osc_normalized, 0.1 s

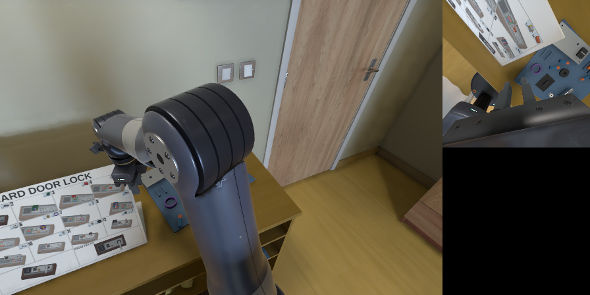R 497 89 241, 8 0 -100, 86 -51 7, 23. Base. Camera 11 105 734, 64 -43 -64, -55 -83 0

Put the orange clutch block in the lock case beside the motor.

[0.002, 0.005, -0.002, 0.000, 0.000, 0.000, 0.58, -0.008, -0.034, 0.000]
